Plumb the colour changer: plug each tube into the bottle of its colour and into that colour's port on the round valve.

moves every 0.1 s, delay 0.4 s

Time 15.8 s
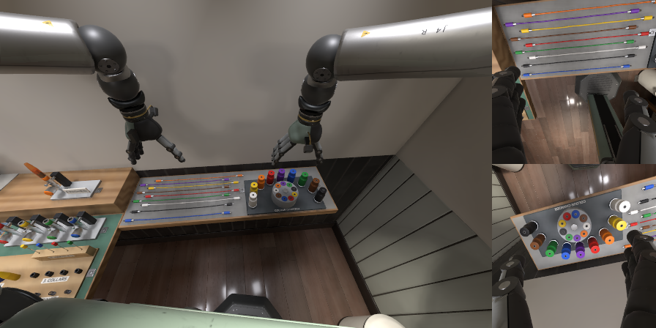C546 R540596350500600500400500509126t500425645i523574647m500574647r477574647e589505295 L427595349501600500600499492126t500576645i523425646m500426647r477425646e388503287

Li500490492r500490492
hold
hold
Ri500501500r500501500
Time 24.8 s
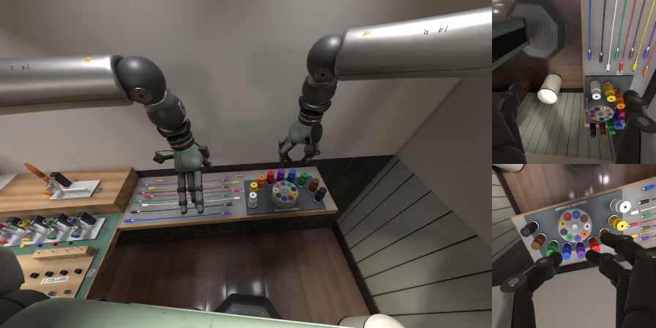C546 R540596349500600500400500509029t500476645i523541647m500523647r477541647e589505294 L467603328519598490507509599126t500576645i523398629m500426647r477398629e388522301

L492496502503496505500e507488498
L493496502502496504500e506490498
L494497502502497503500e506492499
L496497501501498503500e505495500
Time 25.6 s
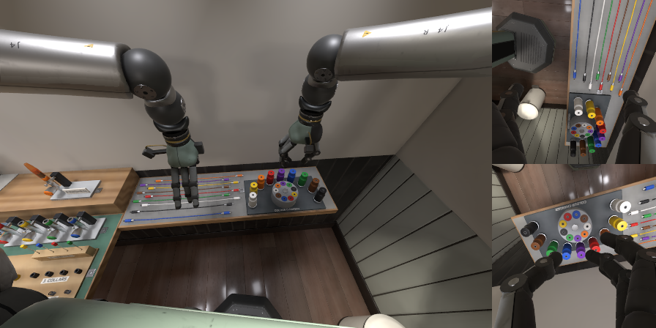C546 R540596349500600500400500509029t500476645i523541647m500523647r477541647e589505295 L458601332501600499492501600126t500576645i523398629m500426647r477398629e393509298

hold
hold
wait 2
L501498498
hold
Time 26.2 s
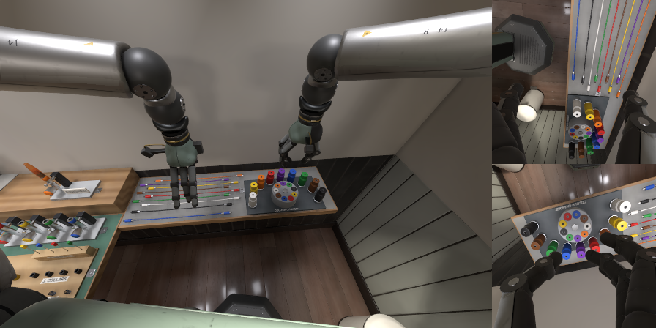C546 R540596349500600500400500509029t500476645i523541647m500523647r477541647e589505294 L457600332500600500492500600126t500576645i523398629m500426647r477398629e394507297

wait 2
R500499498501499500500 L502502501t500497500m500503500
R500499498502498500500 L504505505t500494500m500506500
R500500498502497501500 L507507508t500491500m500509500
R500500497502497501500 L508508510t500490500m500510500
R499500497503497501500 L509510512t500490500m500510500
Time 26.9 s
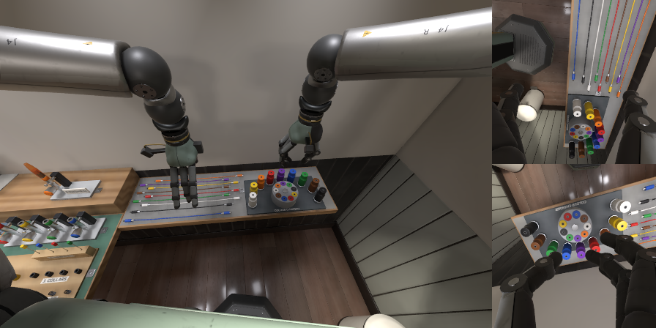C546 R540596349500600501400500509029t500476645i523541647m500523647r477541647e589505294 L458600332500600500492500600126t500575645i523398629m500426647r477398629e394507297

R499499497504496501500 L510512514t500492500m500511500
R499499496504495501500 L511513515t500494500m500511500
R499499495504495501500 L511514515t500494500m500511500
R499500496504494502500 L511514516t500494499m500511499
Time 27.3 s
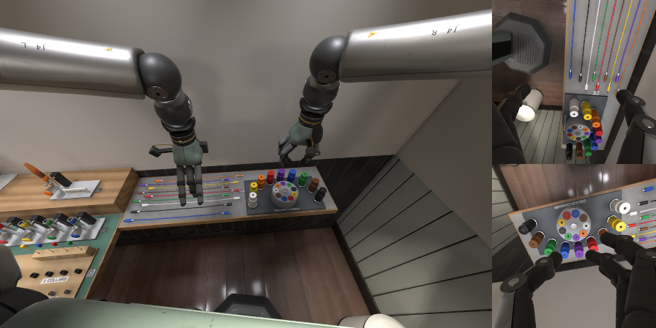C546 R540597349499600503400499505029t500476645i523541647m500523647r477541647e591505294 L460603336500600500491500600113t500567645i523398629m500436647r477398629e397509301

R499500496505494502500 L511514517t500493499m500511494
R499500496505494501500 L512515516t500492499m500511490
R498500495505493501500 L512514516t500491500m500511487
R498500495505493502500 L511513516t500491497m500510489
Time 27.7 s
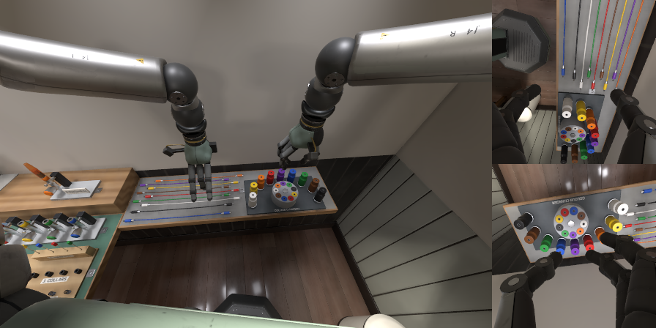C546 R539597348497600510400497497029t500476645i523541647m500523647r477541647e594504292 L465610343500600500491500600089t500557646i523398629m500450647r477398629e403512306

R498499495505494502500 L511514516t500491494m500510494
R498499496506494502500 L511514516t500491491m500510497e521508511
R498500496506494501500 L511514517t500491488m500506499
R498500495505494501500 L511514516t500490489m500506500
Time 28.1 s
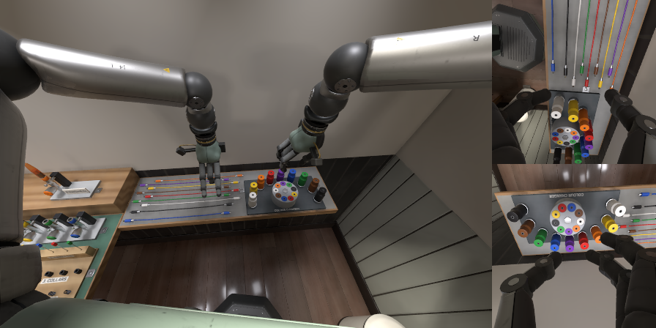C546 R539597347494598516401496487029t500476645i523541647m500523647r477541647e598505289 L470617351500600500492500600065t500549645i523398629m500466635r477398629e411516312

R498500495505493502500 L511514516501499500500t500490493m500504500
R498500496505493502500 L511514516t500492497
R498500496505494501500 L511514516t500493499
R498500495505494501500 L510514516t500494500
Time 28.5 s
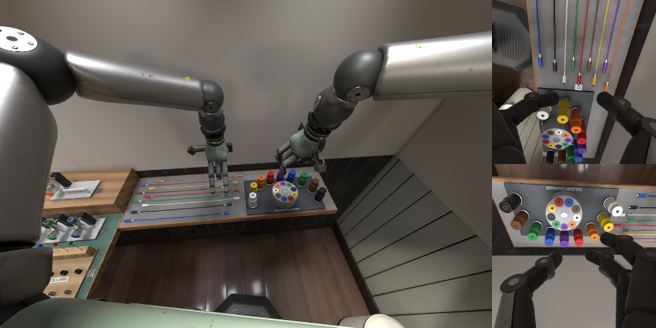C546 R538597345490597524403495478029t500476645i523541647m500523647r477541647e603506287 L475624359500600500492500600043t500536634i523398629m500476631r477398629e419519316

R498499495505493502500 L510514516t500497500m500502499
R498500496505493502500e508503494 L511514516t500495499i500502502m500507497r500502502
R498500496505494501500 L510515514t500498500i500499500m500501500r500499500
R498499496505494501500 L507516511t500499499m500502499
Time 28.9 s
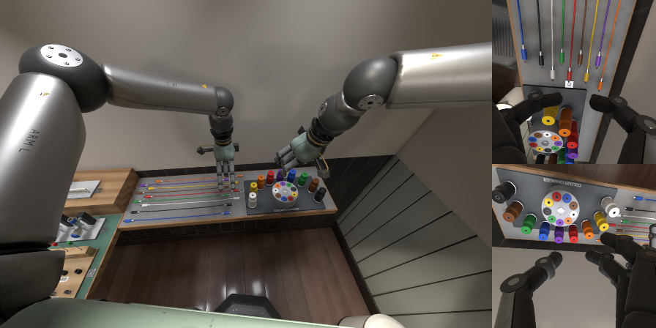C546 R537597344485594530405495468029t500476645i523541647m500523647r477541647e607507284 L480630366500600500491500600030t500527629i523398629m500479631r477398629e427525320

R497500496505494502500 L505517508t500499500m500497501
R497500496505494502500 L504517505m500497501e510520504
R498500496505494501500 L502516504e509521504
R498499496504495501500 L500516501500500500500
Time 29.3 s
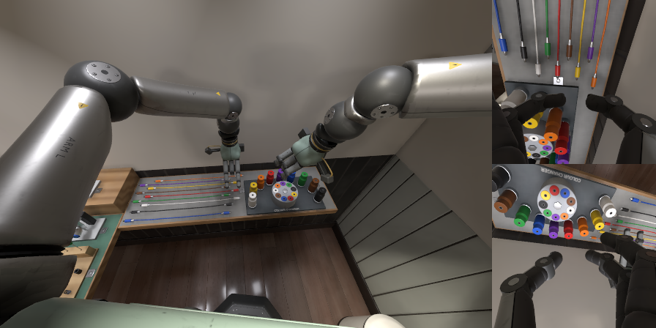C546 R536597343480592535409496458029t500476645i523541647m500523647r477541647e611508281 L484637373500600500491500600023t500523629i523397629m500482630r477397629e435531323

R498500496504496501500 L499516500
R498500497504496501500 L499516499
R498500497503496501500 L499515499
R499500497502497501500 L499513499
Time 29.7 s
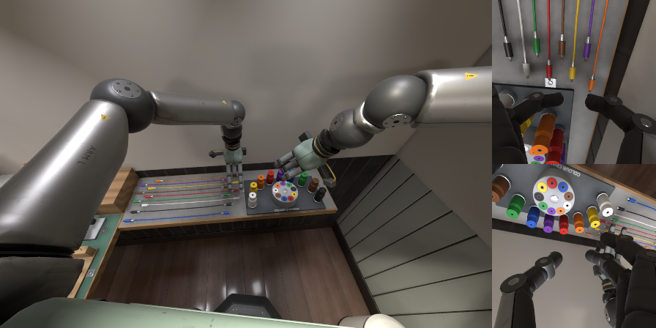C546 R535598342475588540413498450029t500476645i523541647m500523647r477541647e615510279 L486645376500600500491500600025t500523629i523399630m500480630r477399630e440538324

R499499498502497500500 L499512499
R498499498502498500500 L499509499
L499507498
R499499498501499500500
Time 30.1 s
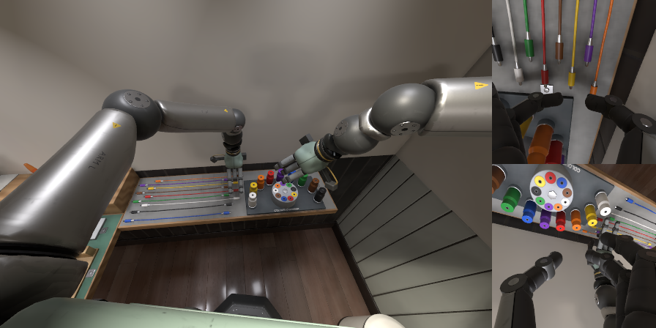C546 R535598341471586542417499445029t500476645i523541647m500523647r477541647e618512277 L486652376500600500491500600025t500522629i523399630m500480631r477399630e441543325

L500500499
hold
hold
hold
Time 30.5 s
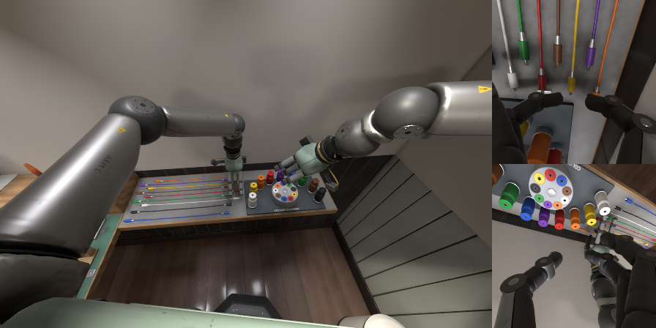C546 R535598341470585543418500443029t500476645i523541647m500523647r477541647e619513276 L486656376500600500491500600025t500522629i523399630m500480631r477399630e442547325

hold
R498499499 L498499499
R497499499
L498499499
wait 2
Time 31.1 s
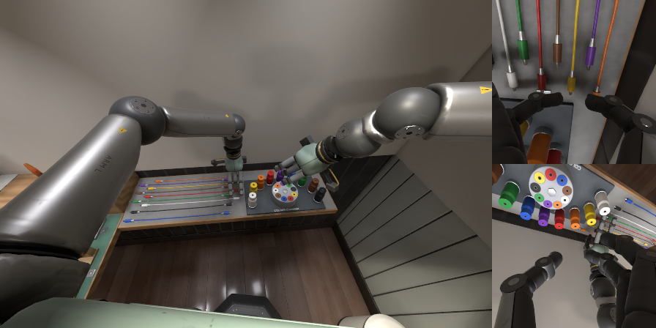C546 R535598341470585544418500442029t500476645i523541647m500523647r477541647e619514276 L486656376500600500491500600025t500522629i523399630m500480631r477399630e442547325

hold
L502507499500501500500
L505515499
L504517499500501499500e507520500
L501516499e504520501
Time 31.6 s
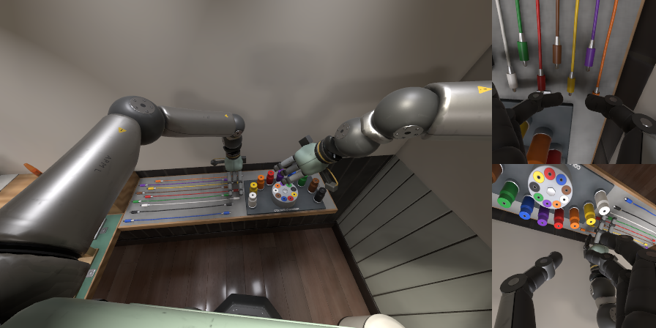C546 R534598341470585544418500442029t500476645i523541647m500523647r477541647e619513276 L486656376500600500491500600025t500522629i523399630m500480631r477399630e442547325

L499512499500500500500
L499508498
R499499499 L499503499
hold
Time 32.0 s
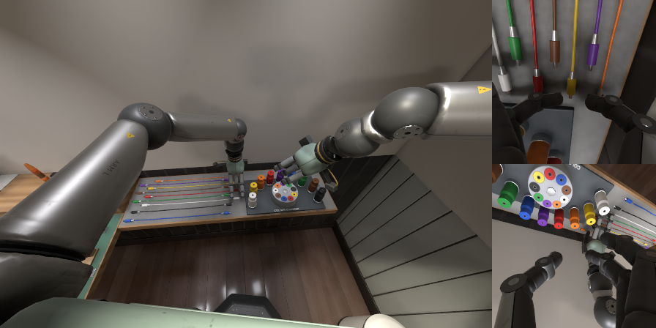C546 R534598341470585544418500442029t500476645i523541647m500523647r477541647e619513276 L487662376500600500492500600025t500522629i523399631m500480631r477399630e444552325

hold
hold
Lt500498500m500502500
Lt500495500m500505500
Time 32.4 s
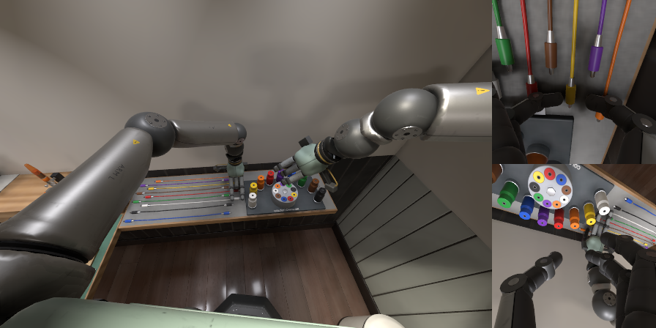C546 R534599341470585544418500442029t500476645i523541647m500523647r477541647e619514276 L487666376500600500492500600025t500522629i523398630m500480631r477399631e445555325

hold
Lt500496501m500505500
Lt500497501m500505500
Lt500497500m500505500
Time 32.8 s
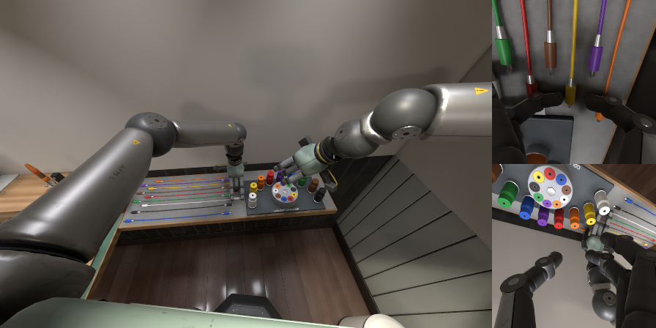C546 R534599341470585544418500442029t500476645i523541647m500523647r477541647e619514277 L487666376500600500492500600024t500522628i523398630m500480631r477399631e445556325

Lt500497500m500500501
Lt500496500m500499500
Lt500496500m500498500
Lt500496500
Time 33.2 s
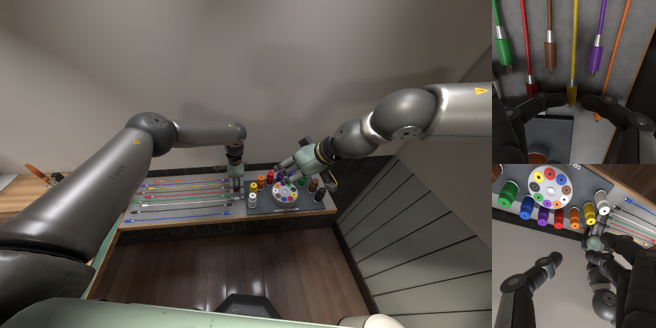C546 R534599341470585544418500442029t500476645i523541647m500523647r477541647e619514277 L487666376500600500492500600014t500517629i523398630m500486631r477399631e445555325

Lt500496500
Lt500496500
Lt500496500
Lt500501500
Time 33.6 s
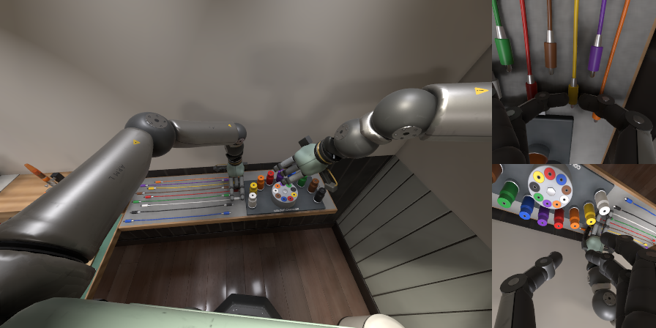C546 R534599341470585544418500442029t500476645i523541647m500523647r477541647e619514277 L487666376500600500492500600010t500514629i523398630m500486631r477399630e445556325

Lt500499498i500501500m500506497r500500499
Li500502501r500501501
Li500502502r500501501
Lt500497498r500501500
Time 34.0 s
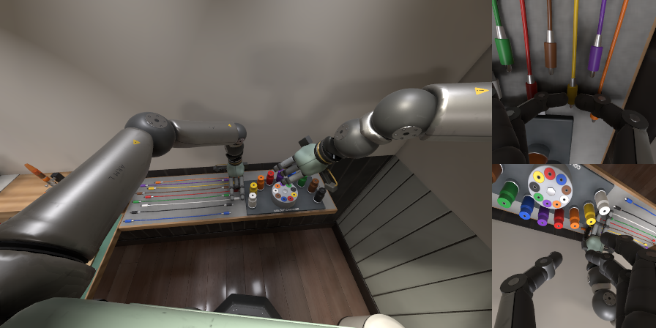C546 R534599341470585544418500442029t500476645i523541647m500523647r477541647e619514277 L487666376500600500492500600007t500510629i523398630m500486631r477399630e445555325

Li500502502m500506498r500501501
Lt500496498m500507497r500502501
Lt500495497i500504503r500505504
Lm500509496r500504503
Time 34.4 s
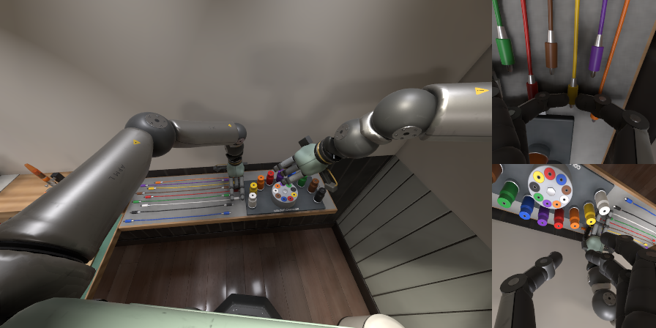C546 R534599341470585544418500442029t500476645i523541647m500523647r477541647e619514277 L487666376500600499492501600006t500511629i523400632m500487630r477401632e445556325

Lt500494496i500504503m500509495r500505504
Li500506505m500510494
hold
Lt500492495i500506505m500512493
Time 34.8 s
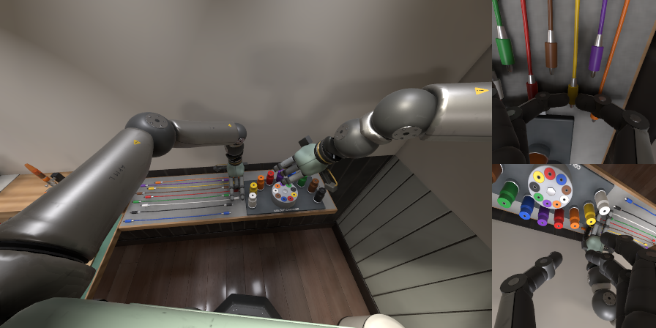C546 R534599341470585544418500442029t500476645i523541647m500523647r477541647e619514277 L487666376500600499492501600006t500511629i523400632m500487630r477403634e445556325

Li500505503m500513493
hold
Lt500491494i500504503m500514492r500502501
hold
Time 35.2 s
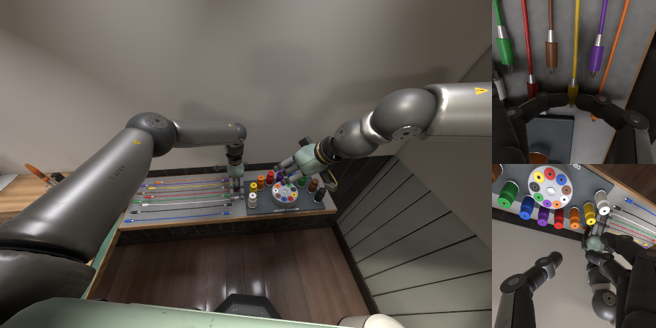C546 R534599341470585544418500442029t500476645i523541647m500523647r477541647e619514277 L487666376500600499492501600006t500511629i523401633m500487630r477406636e445556325

Lt500490494i500504503m500516490r500503502
Lm500517490r500505503
L499498500t500489493m500518489
R498499499 L499494500
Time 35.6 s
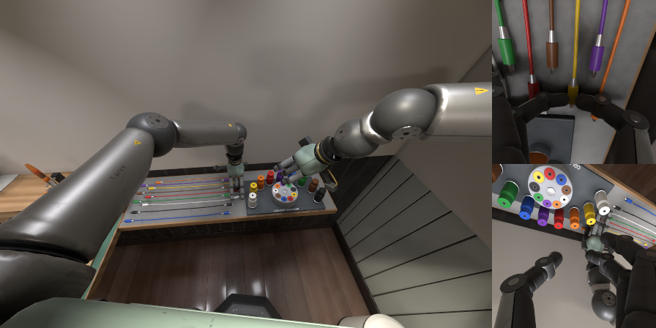C546 R534599341470585544418500442029t500476645i523541647m500523647r477541647e619514277 L487666376500600499492501600006t500511629i523404635m500487631r477408637e446556325

R497499500 L499489500t500488492m500519488r500504502
R495499500 L499482500t500487491m500520487r500503502
R493499500 L499473499501500497500r500504502
R492498500 L497466498501500493500t500490493i500501500m500515491r500506503
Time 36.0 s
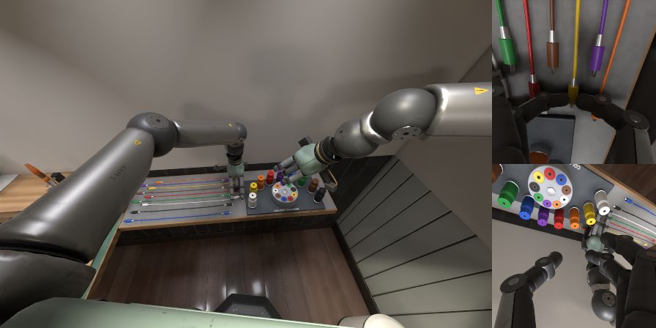C546 R534599341470585544418500442029t500476645i523541647m500523647r477541647e619514277 L487665376500600498492502600006t500511629i523405636m500487630r477410639e446555325

R491498501500500500500 L495456497502500488500t500491494m500514492
R489498502 L494448496502500482500r500505502
R487498502 L494442496501500478500t500489493m500516490
R487498502 L494441496501500477500t500488492m500519488
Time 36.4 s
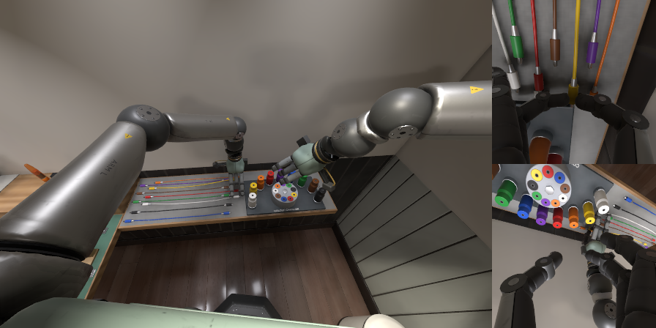C546 R532599341469585544418500442029t500476645i523541647m500523647r477541647e617513278 L487658376501600500492500600006t500511629i523411640m500487630r477415642e441550325

R487499503 L494439497502500478500t500486490m500522485r500501501e448487479
R486499503e485496509 L494440496502500479500t500484489m500524483
R486499503e484495510 L495439496501500480500t500483488m500525482
R485498504e485496511 L494438496501500480500t500483487m500526481
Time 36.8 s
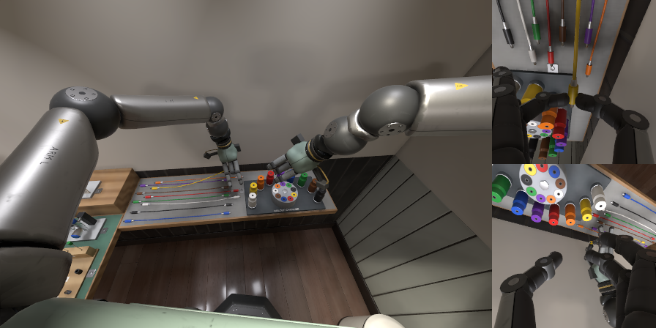C546 R528598343469585544418500442029t500476645i523541647m500523647r477541647e614512281 L486637375525597503492500600006t500511629i523416643m500487630r477421644e418540322

R484498505 L494440496501501479500t500482486m500527480
R483499504 L493446496502501480500
R482499504 L494451496502500480500
R481498505 L496457496501500481500
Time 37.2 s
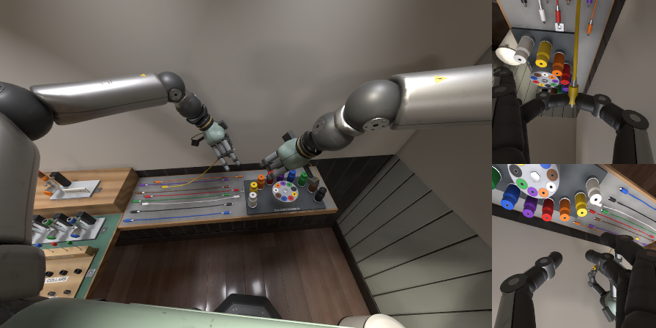C546 R523597344470585543418500442029t500476645i523541647m500523647r477541647e609509285 L485612375551586505491499600006t500510630i523416643m500487630r477422645e396535312

R481498505 L496462497501500482500
R481499505 L496467498501500482500
R481500505e479498511 L493474497502500483500t500483487m500525482r500501500
R481499505e479497510 L489483497502500484500t500485489i500496497m500523485
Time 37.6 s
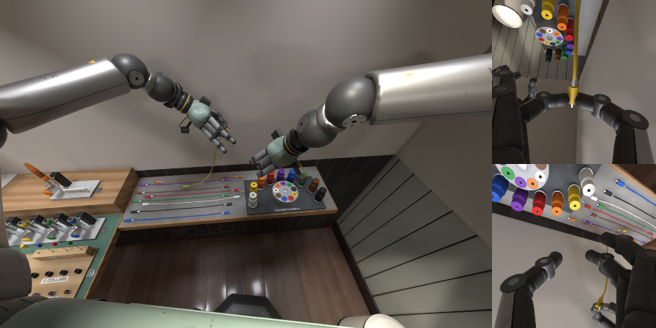C546 R515597347469585543418500442029t500476645i523541647m500523647r477541647e602508289 L482584374577564508491499600005t500510630i523416643m500487630r477422645e383537302

R477500507e476500512 L474489496501500484500t500486489m500522486r500501500
R472504508499500500500e471504515 L455494494501500484500t500488491m500518489r500501500
R466509511e465508518 L446496494502500485500t500490492m500515491
R460513513e459511519 L447495494501500486500t500488491m500518489
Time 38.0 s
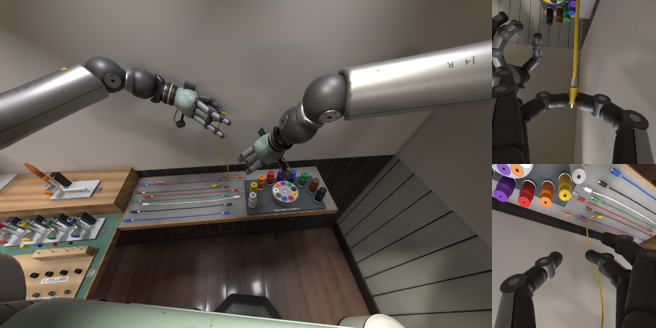C546 R506597350469585543418500442029t500476645i523541647m500523647r477541647e594507294 L480570373591541509490500600005t500510630i523416643m500487630r477422645e375544296

R458517514e456514519 L458490495501501488500t500489492m500517490
R459520512e456517517 L472484496501501489500t500488491m500518489r500499500
R464520509 L484477497501500491500t500486490m500520487
R469520506 L490473497501500494500t500488491m500518489
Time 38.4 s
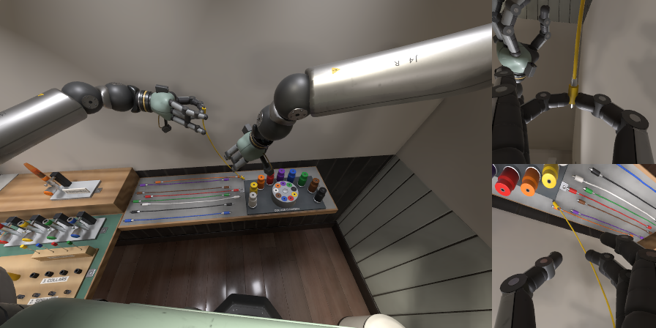C546 R494599354470585542418500442029t500476645i523541647m500523647r477541647e581508300 L463566372598519510490500599005t500510630i523417644m500487631r477424645e366552285

R472521503 L495469497501500496500t500491493m500514492r500501500
R474524501 L501468498
R475527500 L507469499r500499500
R478527500e472520504 L510469499r500499500
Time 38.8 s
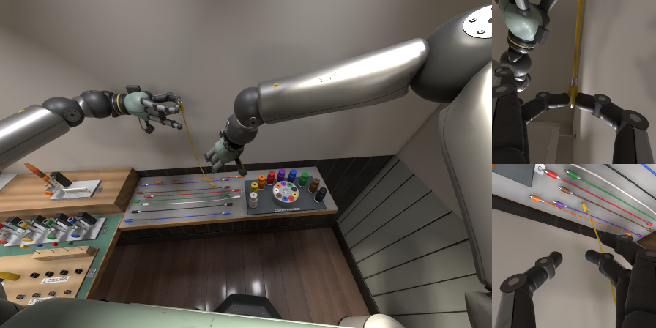C546 R476607359470586542418500442029t500476645i523541647m500523647r477541647e564515307 L449560370599503510490500599005t500510630i523417644m500487631r477423645e363555278

R484522500 L510474499
R489514499 L509480498
R494508498 L506488498
L503494498
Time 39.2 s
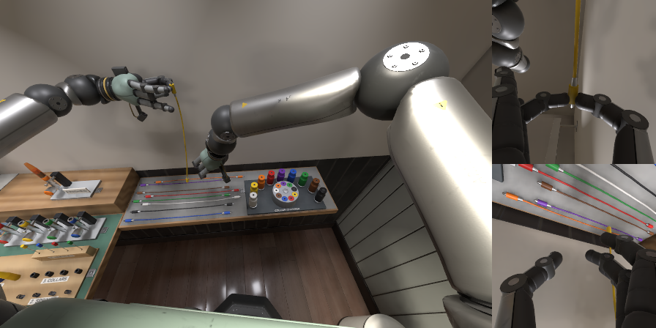C546 R463618361470585542418499442029t500476645i523541647m500523647r477541647e551524311 L448546370599499510490500599005t500510630i523417644m500487631r477424645e363554278

hold
L501499499
hold
hold
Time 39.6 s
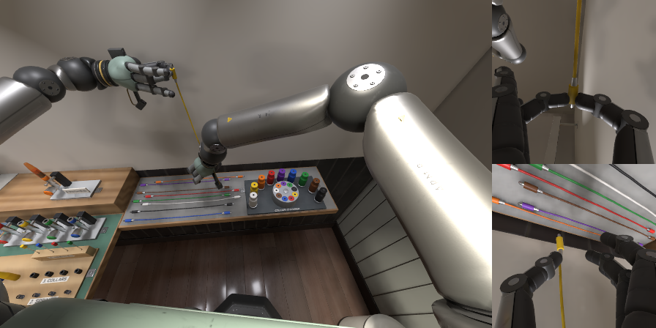C546 R458626361470585542418499442029t500476645i523541647m500523647r477541647e544529311 L451538370599499510490500599005t500510630i523417644m500487631r477423645e364552280

R502499499 L502499498
R503499499 L503499498
R503499499 L503499498
hold
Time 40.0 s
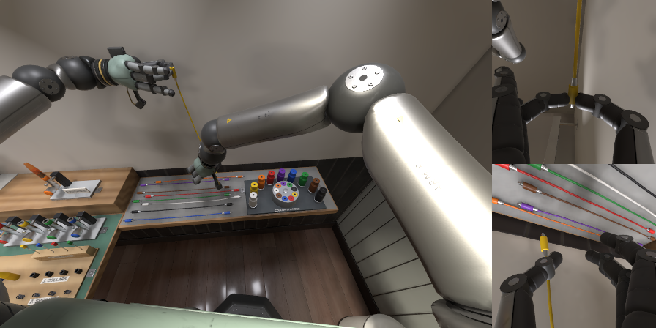C546 R458626361469585542418499442029t500476645i523541647m500523647r477541647e544529311 L451537371599499510490500599005t500510630i523417644m500487631r477423645e364552280

hold
hold
hold
hold
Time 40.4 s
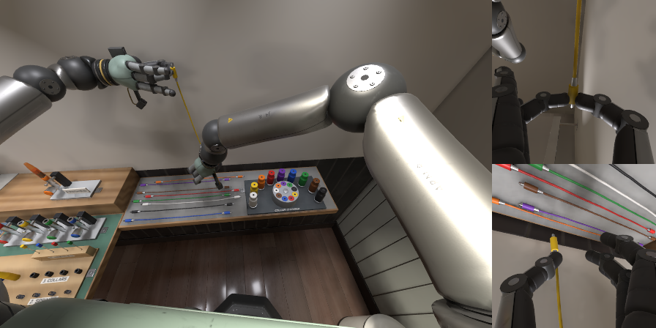C546 R458626361469585542418499442029t500476645i523541647m500523647r477541647e544529311 L451537370599499510490500599005t500510630i523417644m500487631r477423645e364552280

hold
hold
hold
hold
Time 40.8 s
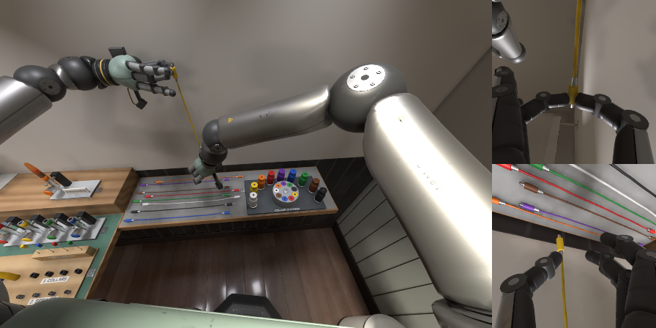C546 R458626361469585542418499442029t500476645i523541647m500523647r477541647e544529311 L452537370599499510490500599005t500510630i523417644m500487631r477423645e364552280

hold
hold
hold
hold
